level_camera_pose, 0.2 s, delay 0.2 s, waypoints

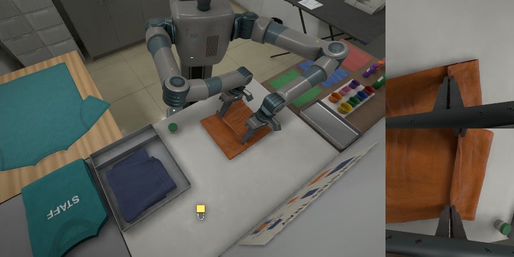R 167 866 616, -27 95 -17, -79 -32 -52, 4. L 274 867 461, -27 95 -17, -79 -32 -52, 3. Base. Camera 1715, 1 85 52, 100 -1 0
R542717404473595483421468448004 L569717365473595483421468448003 B500500500

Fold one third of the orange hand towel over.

R544722406472594482422466448001 L572722367472594482421466448002
